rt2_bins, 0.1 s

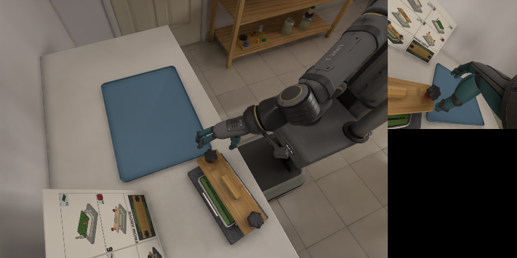R 485 77 183, 19 -7 -98, 89 -40 21, 74, tips 12 -4 104, 20 82 105, 5 83 105. Base. Camera 630 265 674, -20 -45 -87, -92 39 1

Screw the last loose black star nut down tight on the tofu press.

0 126 128 132 126 122 134 20 128 128 128 128 128 128 128 128 128 128 128 128
